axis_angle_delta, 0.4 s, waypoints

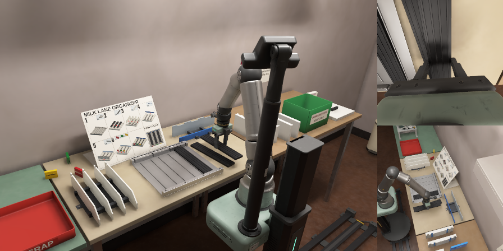R 439 -170 69, 0 0 -100, 0 -100 0, 55. Base. Camera -598 903 917, 70 -56 -45, -61 -79 5

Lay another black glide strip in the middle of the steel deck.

position: 1.3 14.3 0.7; rotation: 0.19 0.86 -0.47 1.2; gripper: 4.5
base: 0.0 0.0 0.0
